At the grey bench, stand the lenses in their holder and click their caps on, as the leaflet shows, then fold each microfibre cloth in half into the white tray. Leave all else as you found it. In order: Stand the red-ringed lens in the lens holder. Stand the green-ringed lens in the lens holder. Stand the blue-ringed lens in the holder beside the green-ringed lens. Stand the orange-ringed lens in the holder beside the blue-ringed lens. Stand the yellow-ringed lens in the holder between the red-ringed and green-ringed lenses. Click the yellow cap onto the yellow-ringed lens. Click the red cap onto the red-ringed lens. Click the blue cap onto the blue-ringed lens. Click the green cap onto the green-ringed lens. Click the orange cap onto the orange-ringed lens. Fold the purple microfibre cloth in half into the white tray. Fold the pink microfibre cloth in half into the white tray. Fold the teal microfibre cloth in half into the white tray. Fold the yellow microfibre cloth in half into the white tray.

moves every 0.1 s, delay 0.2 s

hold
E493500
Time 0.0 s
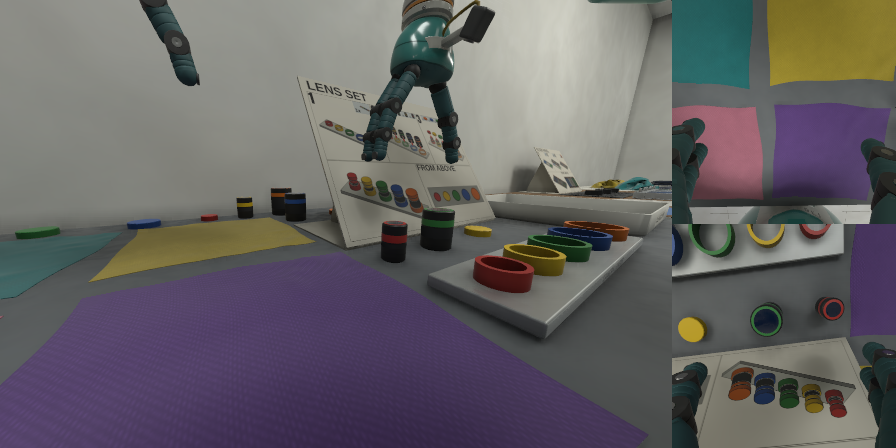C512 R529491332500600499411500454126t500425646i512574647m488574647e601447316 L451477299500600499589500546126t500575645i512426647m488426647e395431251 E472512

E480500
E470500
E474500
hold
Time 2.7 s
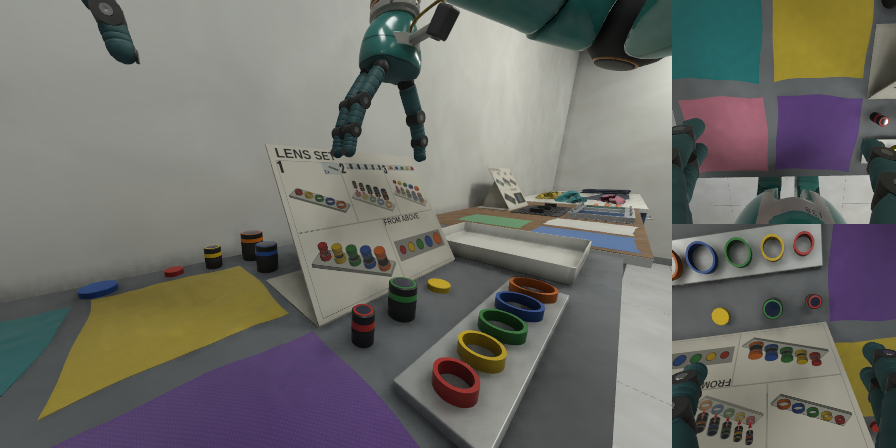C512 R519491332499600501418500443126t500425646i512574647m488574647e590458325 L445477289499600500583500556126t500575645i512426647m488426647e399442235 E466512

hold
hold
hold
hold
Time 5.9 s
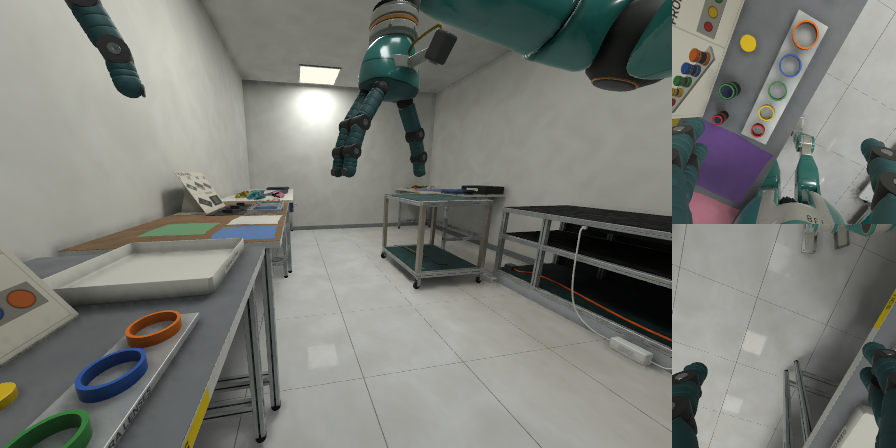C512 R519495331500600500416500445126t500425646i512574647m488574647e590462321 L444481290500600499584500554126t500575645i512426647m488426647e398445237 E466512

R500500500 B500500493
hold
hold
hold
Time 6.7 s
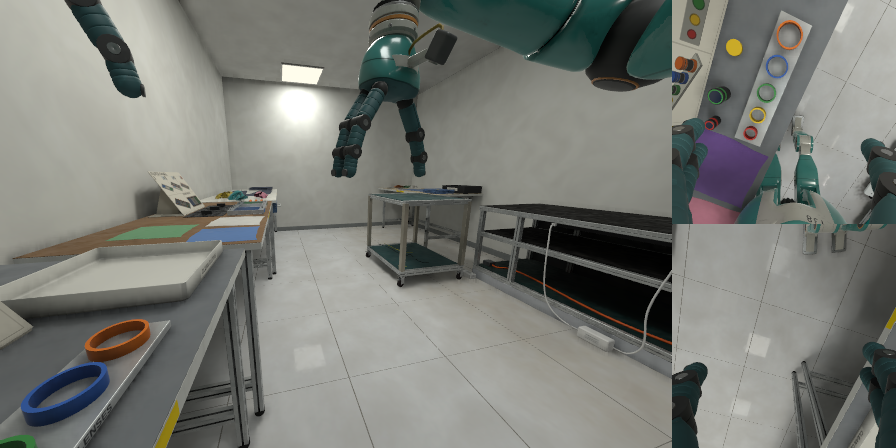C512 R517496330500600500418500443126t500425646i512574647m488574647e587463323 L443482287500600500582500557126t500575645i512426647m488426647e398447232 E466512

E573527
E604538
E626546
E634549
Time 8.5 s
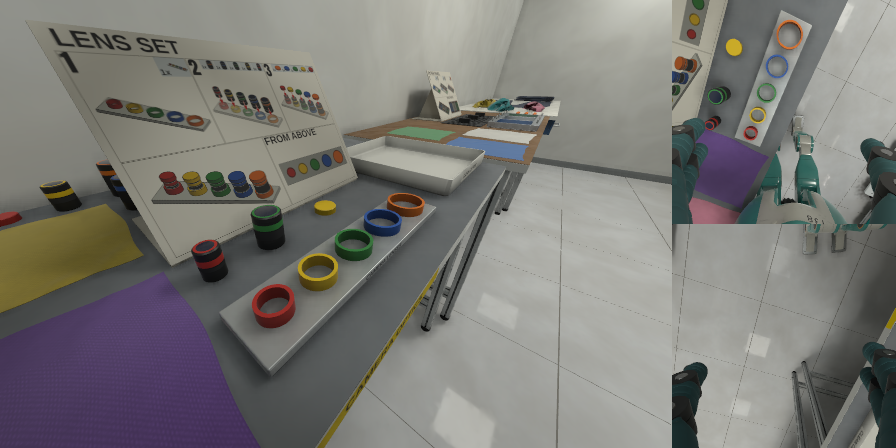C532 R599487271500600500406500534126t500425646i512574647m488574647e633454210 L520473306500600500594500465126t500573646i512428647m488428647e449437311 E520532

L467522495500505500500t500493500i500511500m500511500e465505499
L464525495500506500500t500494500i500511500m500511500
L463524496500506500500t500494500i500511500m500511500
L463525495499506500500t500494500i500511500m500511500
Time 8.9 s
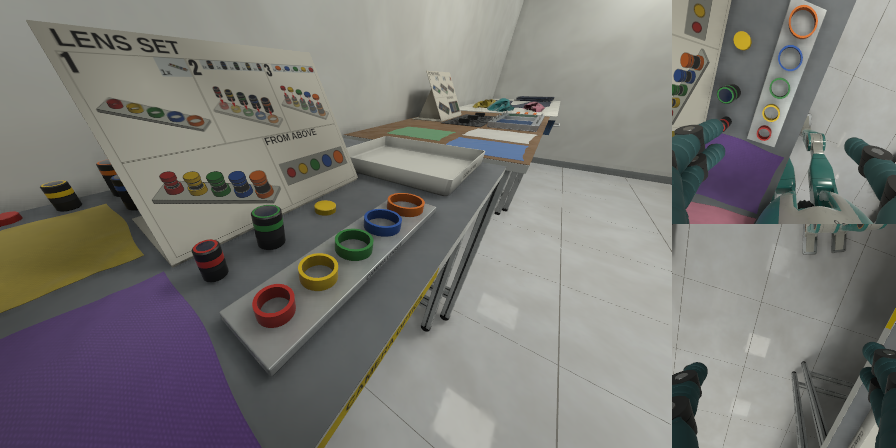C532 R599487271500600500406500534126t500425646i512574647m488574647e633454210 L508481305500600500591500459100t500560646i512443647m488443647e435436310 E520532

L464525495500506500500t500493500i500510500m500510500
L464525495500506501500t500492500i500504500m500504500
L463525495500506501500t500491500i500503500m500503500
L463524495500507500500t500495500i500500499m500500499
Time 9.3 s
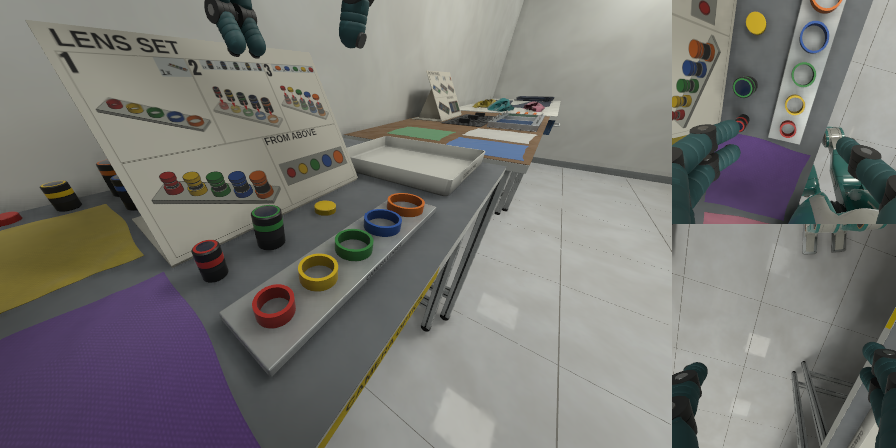C532 R599487271500600500406500534126t500425646i512574647m488574647e633454210 L492492302500600500587500450079t500553646i512456647m488456647e418441308 E520532

L464524495500507500500t500497499i500507499m500507499
L465526495500506500500t500500499i500501500m500501500
L469530495500505501500t500499499i500502500m500502500
L475534497500504501500t500497500i500498500m500498500
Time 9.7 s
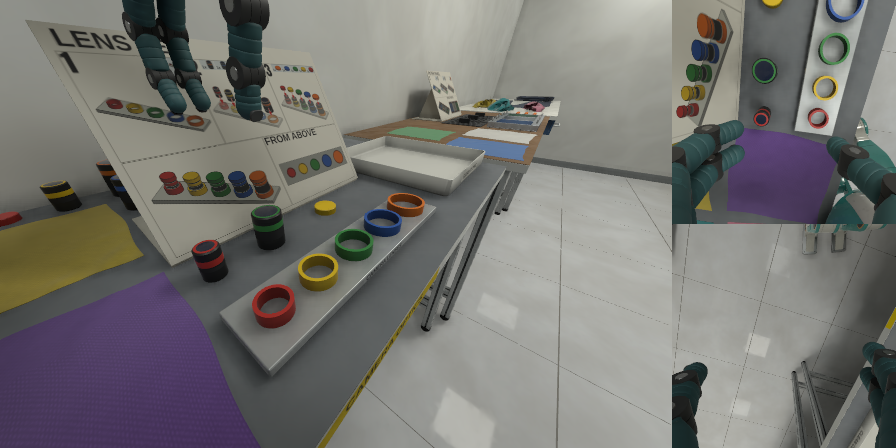C532 R599487271500600500406500534126t500425646i512574647m488574647e633454210 L476503300500600500581500442069t500545646i512459646m488459646e401446301 E520532

L485535498i500499500m500499500
L494532500500501500500
L499525500
L500517500
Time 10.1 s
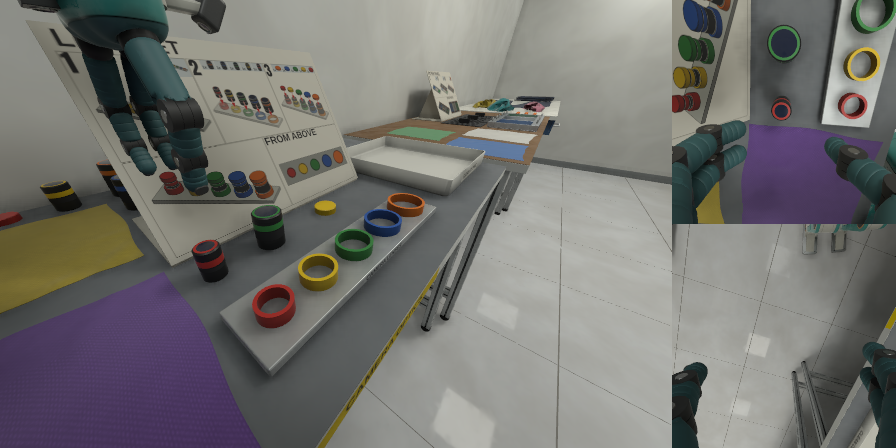C532 R599487271500600500406500534126t500425646i512574647m488574647e633454210 L465517298500600500578500437066t500543645i512460646m488460646e391450294 E520532

L500509500
hold
hold
hold
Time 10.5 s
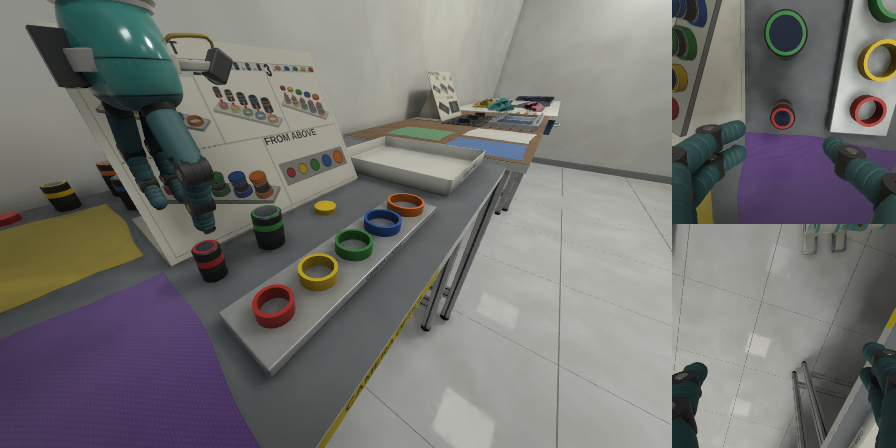C532 R599487271500600500406500534126t500425646i512574647m488574647e633454210 L464526298500600500577500437065t500542645i512460646m488460646e391454295 E520532

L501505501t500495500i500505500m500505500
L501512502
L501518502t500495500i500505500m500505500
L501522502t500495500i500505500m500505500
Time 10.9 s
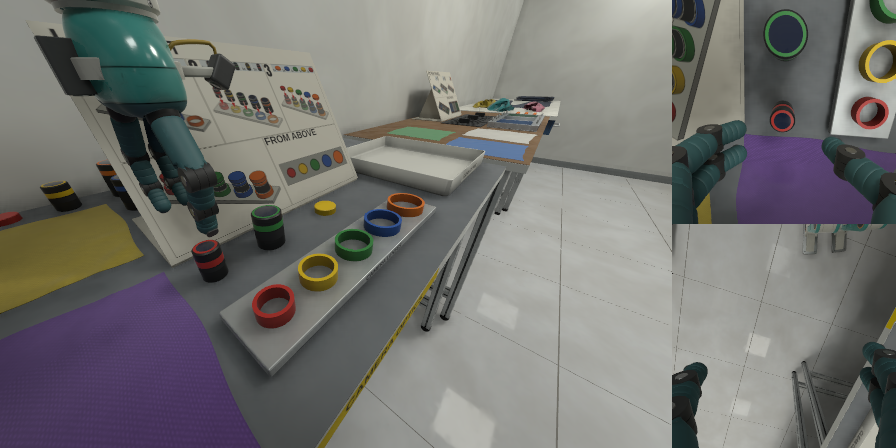C532 R599487271500600500406500534126t500425646i512574647m488574647e633454210 L465527299500600500577500437061t500540645i512462646m488462646e391454295 E520532

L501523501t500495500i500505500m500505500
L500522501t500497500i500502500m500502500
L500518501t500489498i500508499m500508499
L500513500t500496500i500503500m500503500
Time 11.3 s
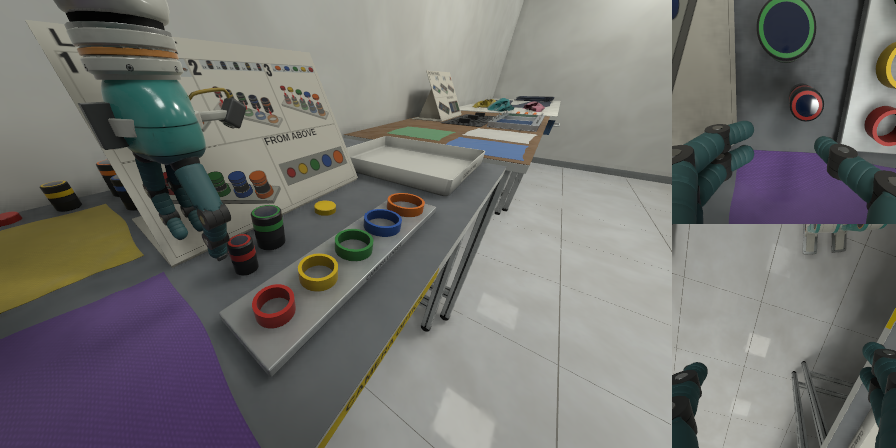C532 R599487271500600500406500534126t500425646i512574647m488574647e633454210 L465537299500600500577500437049t500534645i512467647m488467647e392459297 E520532

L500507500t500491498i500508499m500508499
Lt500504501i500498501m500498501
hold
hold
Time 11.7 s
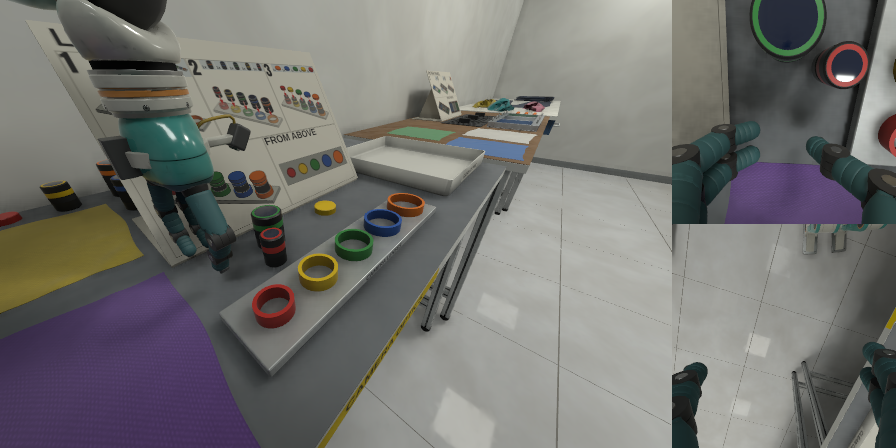C532 R599487271500600500406500534126t500425646i512574647m488574647e633454210 L465542299500600500578500437036t500526644i512473646m488473646e393463297 E520532

Li500498500m500498500
L500496500t500508500i500493500m500493500
L500489500i500492500m500492500
L501480500
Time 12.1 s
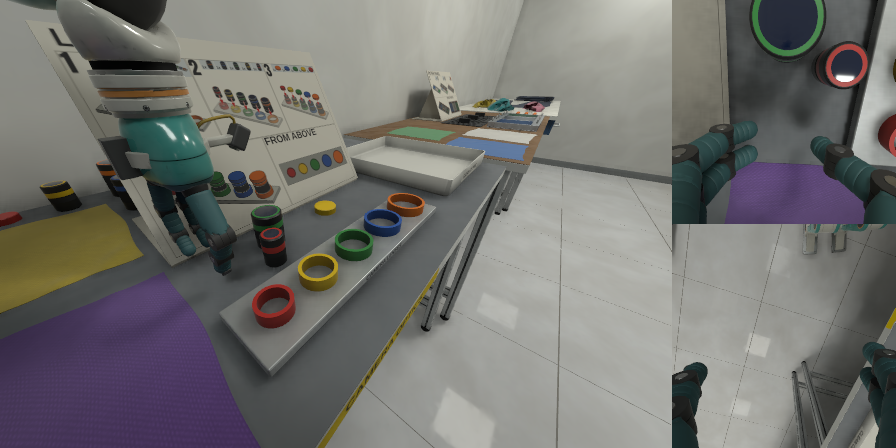C532 R599487271500600500406500534126t500425646i512574647m488574647e633454210 L465541299500600500578500437045t500532646i512470647m488470647e393463297 E520532

L501473500
L502474501500498500500e500484499
L506480502500495500500
L507488503499491500500
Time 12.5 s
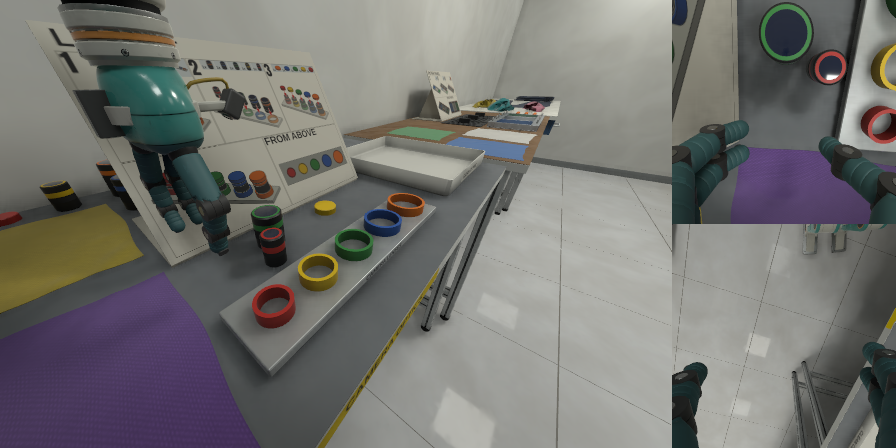C532 R599487271500600500406500534126t500425646i512574647m488574647e633454210 L466531300500600501578500438059t500539645i512462647m488462647e392457296 E520532

L506494503499489500500
L505498502500488500500
L506498502500487500500
L506499503500487500500
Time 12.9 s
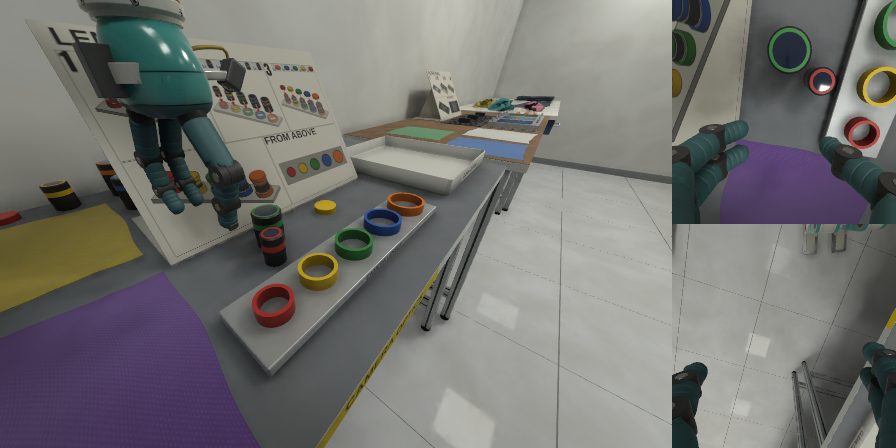C532 R599486271500600500406500534126t500425646i512574647m488574647e633454210 L468527301500600500586500449059t500539645i512462647m488462647e394456298 E520532

L506499503500487500500
L507500503500487500500
L508500503500488500500
L507500503500488500500
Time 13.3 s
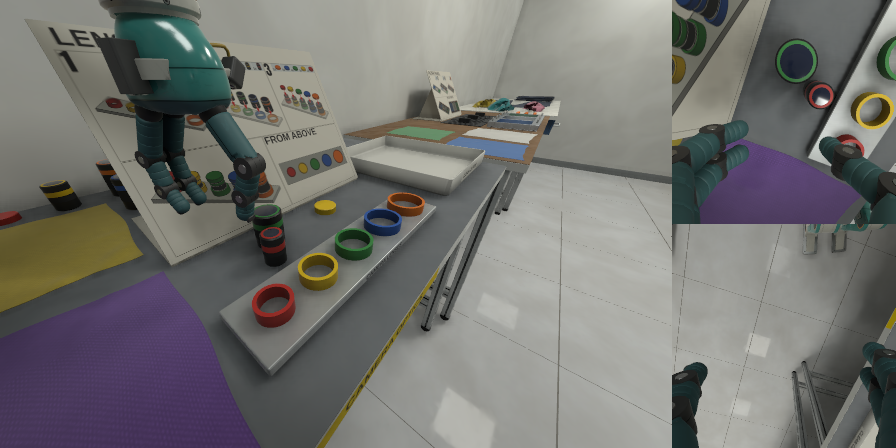C532 R599486271500600500406500534126t500425646i512574647m488574647e633453210 L471526302500600500594500467060t500539645i512462647m488462647e397457300 E520532

L507500503500487500500
L507500503500487500500
L508500503500487499500
L508500503501488499500
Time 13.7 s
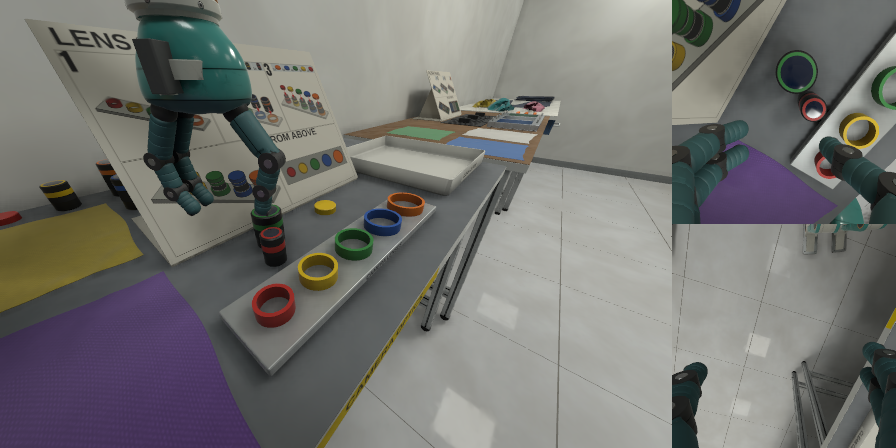C532 R599486271500600500406500534126t500425646i512574647m488574647e633453210 L475527303500600500599500488060t500539645i512462647m488462647e400458302 E520532

L507500503501488500500e507499504
L507500503500487500500e508498504
L507500503500487500500
L507500502500488500500
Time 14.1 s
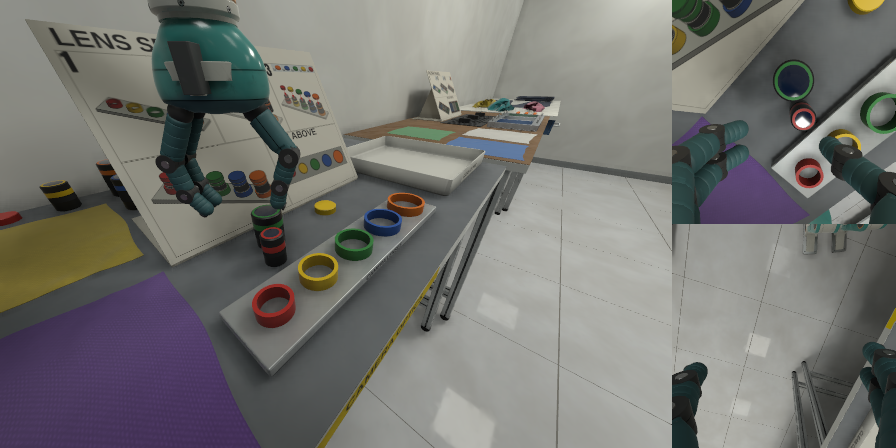C532 R599486271500600500406500534126t500425646i512574647m488574647e633453210 L478527305500600500600500508060t500539645i512462647m488462647e404459304 E520532

L507500503500488500500
L507500503500487500500
L507500503500488500500
L507500503500490500500
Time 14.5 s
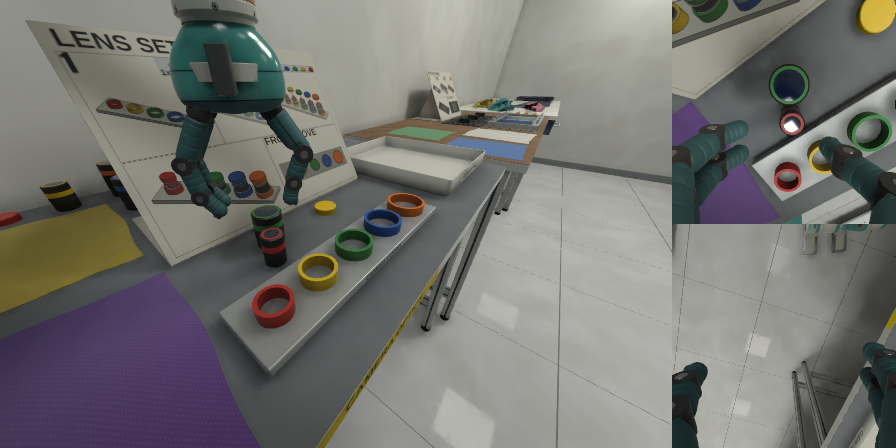C532 R599487271500600500406500534126t500425646i512574647m488574647e633454210 L481527306500600500597500524060t500539645i512462647m488462647e406460305 E520532

L505500502500492500500
L502500501500495500500
L501500500
hold
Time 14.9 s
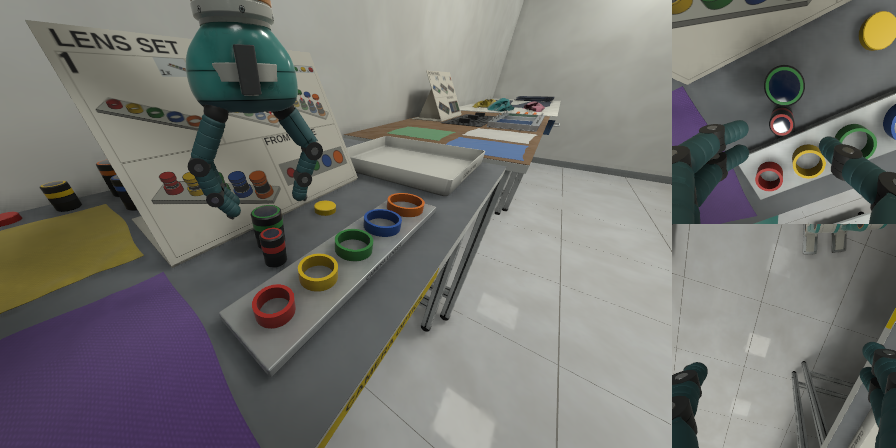C532 R599487271500600500406500534126t500425646i512574647m488574647e633454210 L483527307500600500592500538060t500539645i512462647m488462647e409461307 E520532

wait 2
L499504500
L499509499
L499512499
L500511499
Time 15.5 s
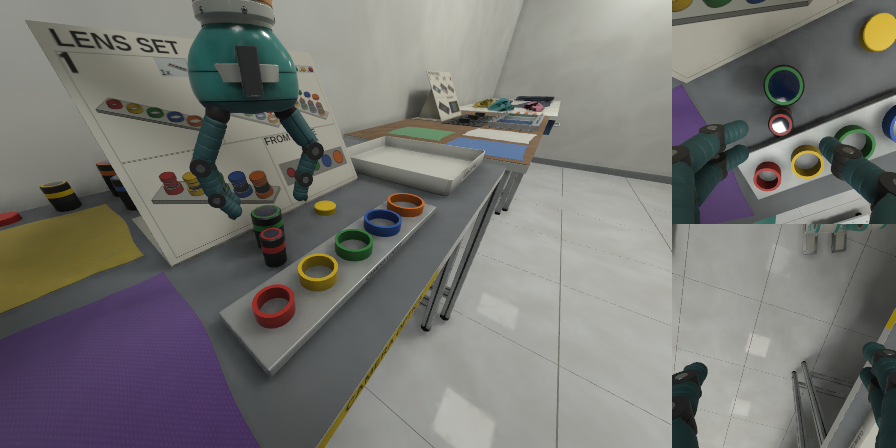C532 R599487271500600500406500534126t500425646i512574647m488574647e633454210 L483528307500600500592500539060t500539645i512462647m488462647e409461307 E520532

L500511499
L500511500
L500511500
L499512500
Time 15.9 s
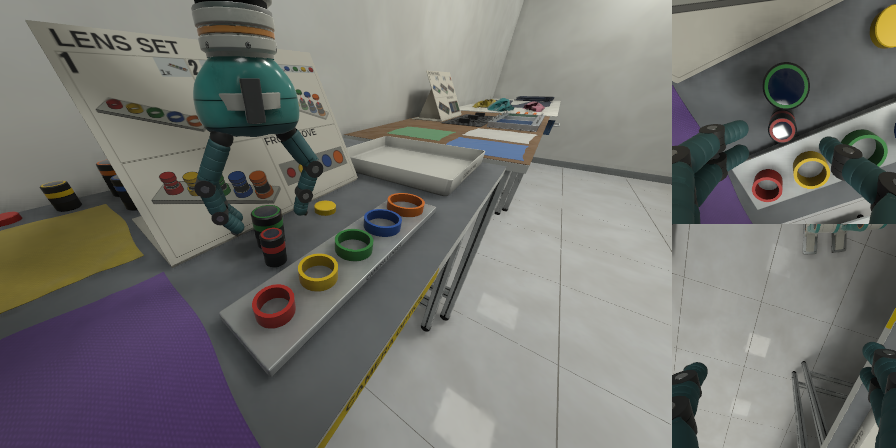C532 R599487271500600500406500534126t500425646i512574647m488574647e633454210 L483533306500600500592500539060t500539645i512462647m488462647e409464307 E520532

L499512500
L500511500
L501511500
L500510500
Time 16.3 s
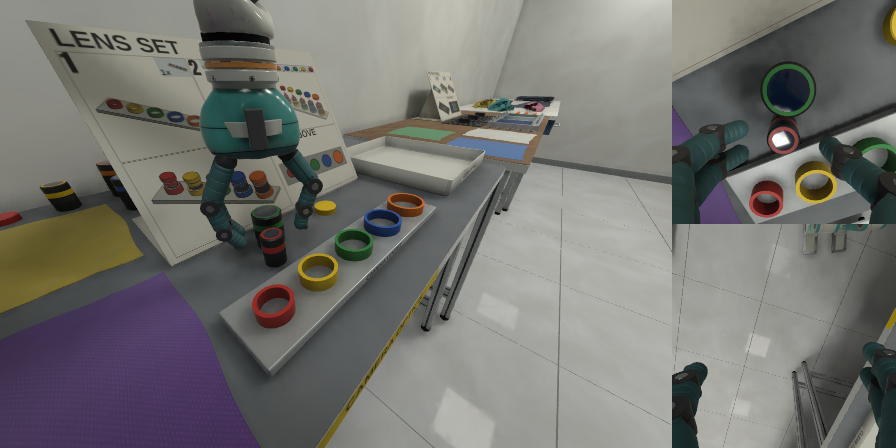C532 R599487271500600500406500534126t500425646i512574647m488574647e633454210 L483538306500600500592500539060t500539645i512462647m488462647e409467307 E520532

hold
L500501500
hold
hold
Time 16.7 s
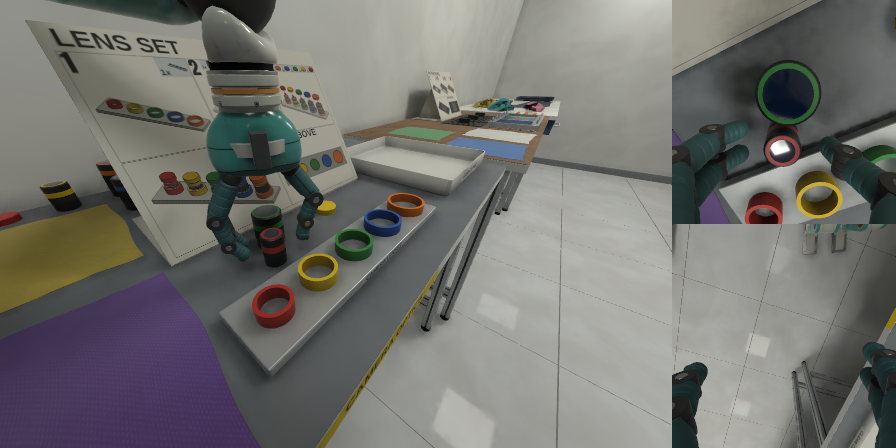C532 R599487271500600500406500534126t500425646i512574647m488574647e633454210 L483541306500600500592500539060t500539645i512462647m488462647e409469307 E520532

Lt500496500i500504500m500504500
Lt500495500i500505500m500505500
Lt500495500i500505500m500505500
Lt500495500i500505500m500505500
Lt500495500i500506500m500506500
Lt500495500i500506500m500506500
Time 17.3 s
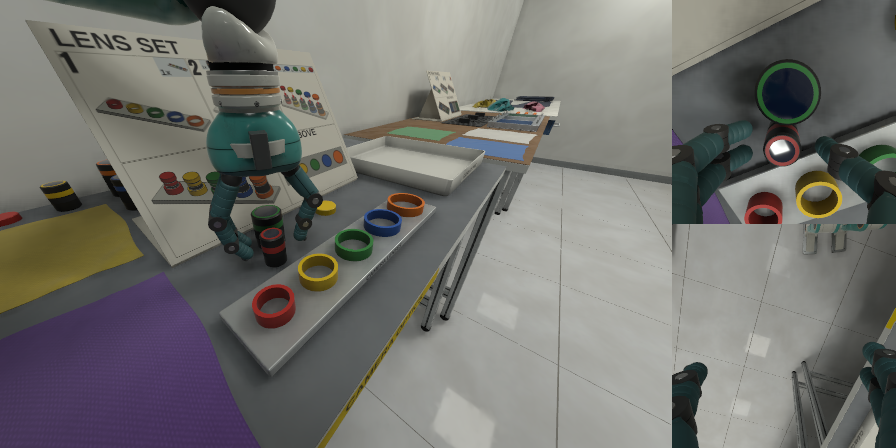C532 R599487271500600500406500534126t500425646i512574647m488574647e633454210 L483542306500600500592500539052t500535645i512466647m488466647e409469307 E520532

Lt500495500i500506500m500506500
Lt500495500i500506500m500506500
Lt500495500i500506500m500506500
Lt500495500i500506500m500506500
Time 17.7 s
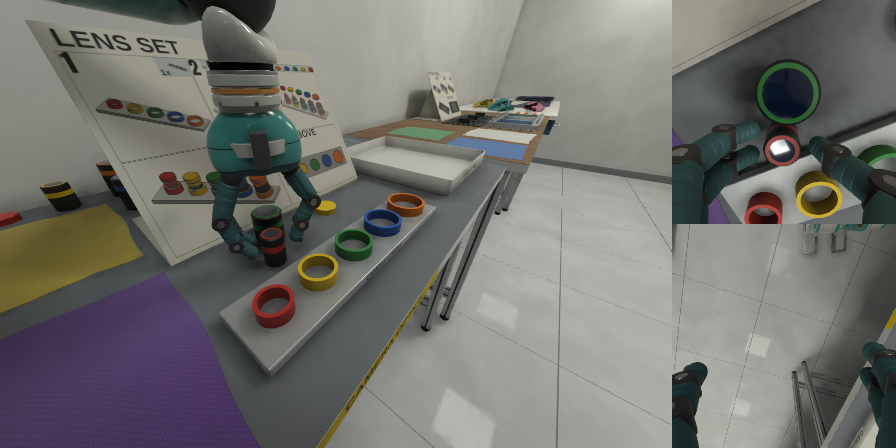C532 R599487271500600500406500534126t500425646i512574647m488574647e633454210 L483541306500600500592500539040t500529646i512472647m488472647e409469307 E520532

Lt500495500i500506500m500506500
Lt500495500i500506500m500506500
Lt500495500i500506500m500506500
Lt500499499i500502499m500502499
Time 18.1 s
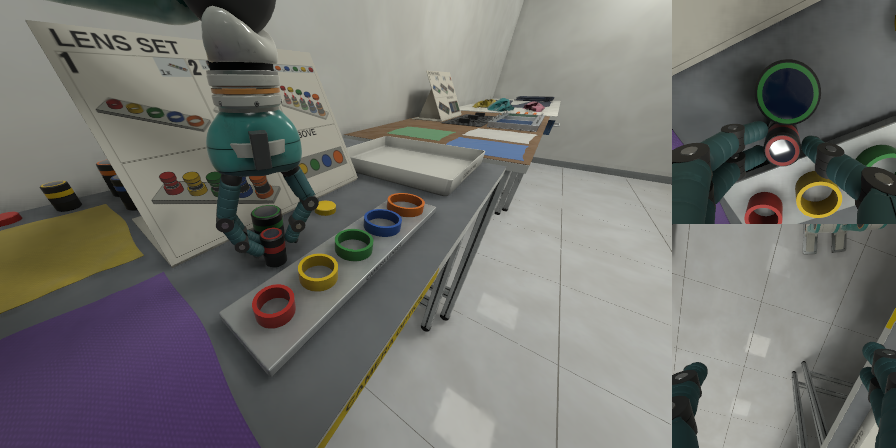C532 R599487271500600500406500534126t500425646i512574647m488574647e633454210 L483541306500600500592500539026t500522645i512480647m488480647e409469307 E520532

Lt500496498i500504498m500504498
Lt500492497i500506497m500506497
Lt500491497i500507498
Li500506498
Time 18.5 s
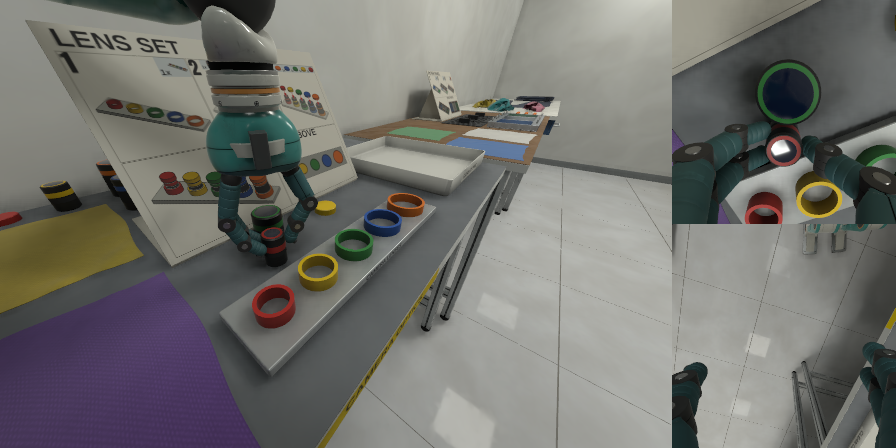C532 R599487271500600500406500534126t500425646i512574647m488574647e633454210 L483541306500600500592500539023t500522645i512481647m488482647e409469307 E520532

L500500500
hold
hold
L500492500
L500484500
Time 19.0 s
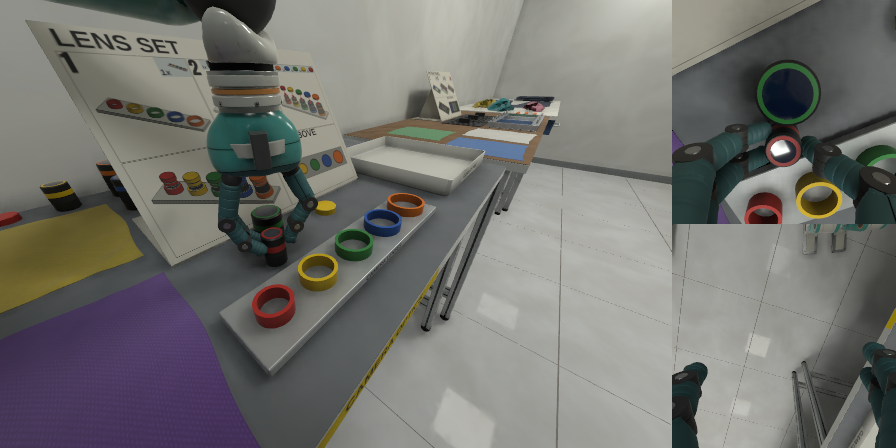C532 R599487271500600500406500534126t500425646i512574647m488574647e633454210 L483542306500600500592500539022t500521645i512482647m488482646e409469307 E520532

L500478499
L500476497e499484500
L501481495500503500500
L502488493500507500500
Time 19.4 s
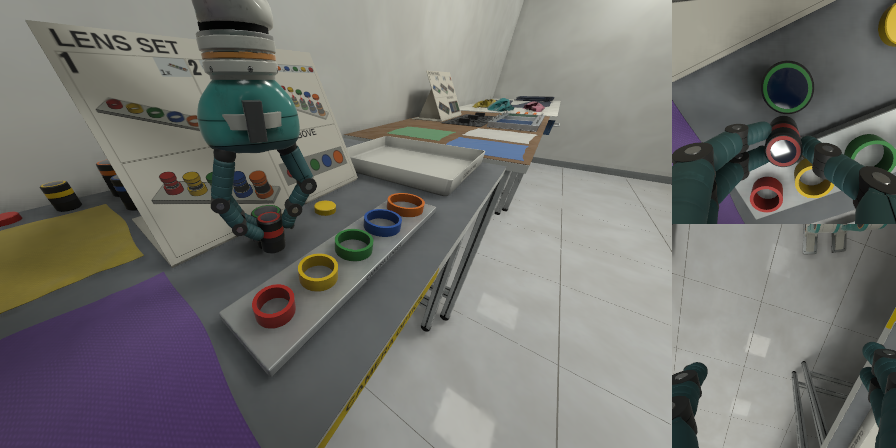C532 R599487271500600500406500534126t500425646i512574647m488574647e633454210 L483533306500600500592500539022t500521645i512482647m488482646e409464307 E520532

L502494492500509500500
L502497492500510500500
L502499491499511500500
L502499491499511500500
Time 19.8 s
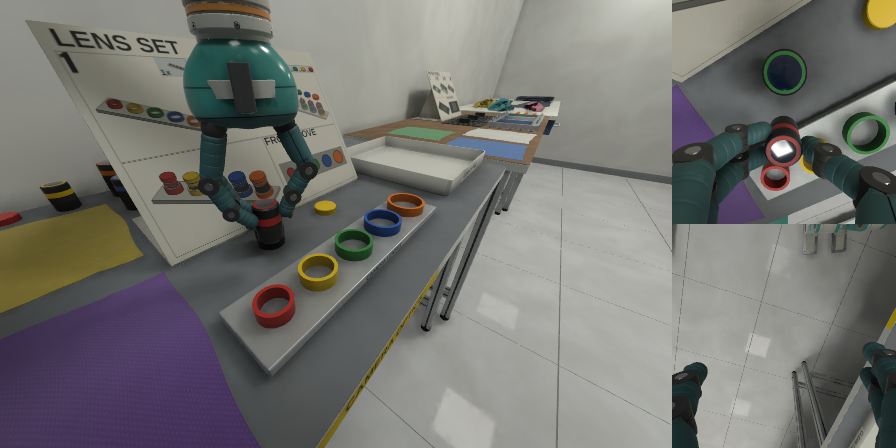C532 R599487271500600500406500534126t500425646i512574647m488574647e633454210 L483529303500600500596500529022t500521645i512482647m488482646e409462307 E520532

L502500490500510500500
L503500490500510500500
L503500490500511500500
L502500490500511500500
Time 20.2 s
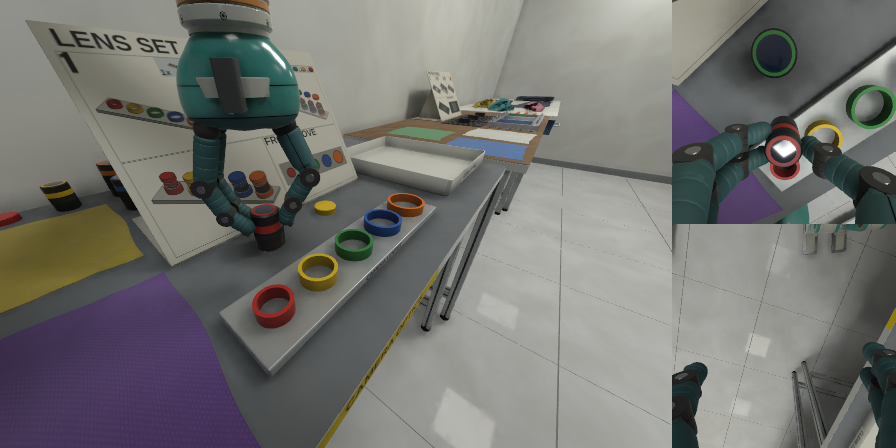C532 R599487271500600500406500534126t500425646i512574647m488574647e633454210 L484529299500600500599500513022t500521645i512482647m488482646e410462308 E520532

L502500490500510500500
L502500490500510500500
L502500489500510500500
L503500489500510500500
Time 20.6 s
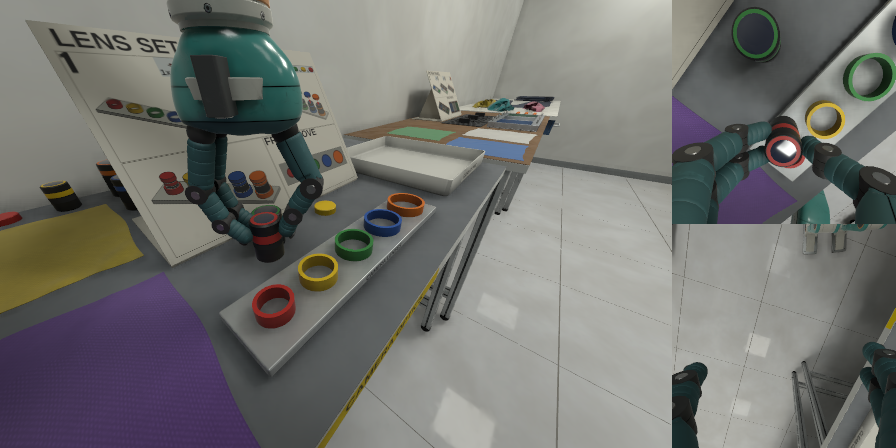C532 R599487271500600500406500534126t500425646i512574647m488574647e633454210 L486529294500600500600500497022t500521645i512482647m488482646e412463308 E520532

L503500490500511500500
L502500490500511500500
L502500490500510500500
L502500490500510500500
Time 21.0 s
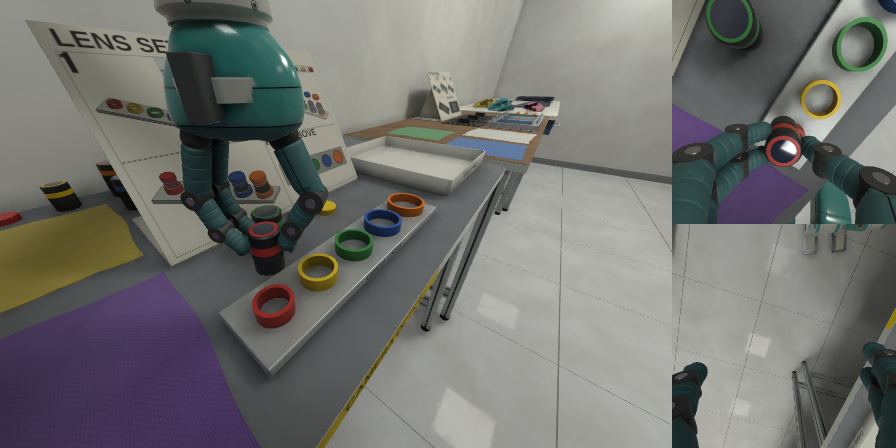C532 R599487271500600500406500534126t500425646i512574647m488574647e633454210 L487529290500600500598500480022t500521645i512482647m488482646e414464309 E520532

L502501492500510500500e506498502
L502501493500510500500
L501502493500508500500
L501503494500505500500
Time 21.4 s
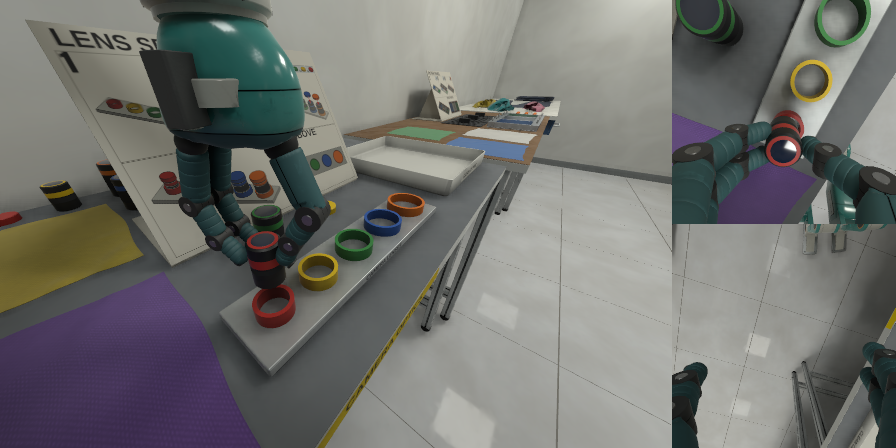C532 R599487271500600500406500534126t500425646i512574647m488574647e633454210 L487530286500600500594500465022t500521645i512482647m488482646e417464310 E520532

L501507496
L501510498
L500507499
hold
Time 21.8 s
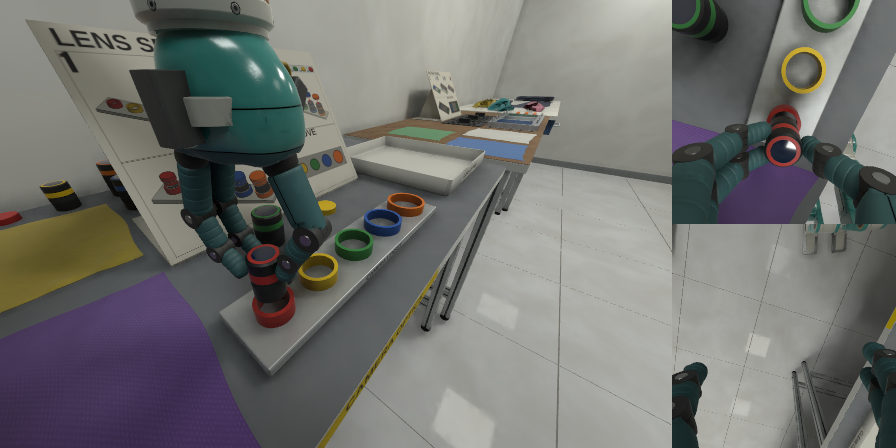C532 R599486271500600500406500534126t500425646i512574647m488574647e633454210 L488532283500600500591500459022t500521645i512482647m488482646e418465311 E520532

hold
hold
L500502500
L500505501
L500506501
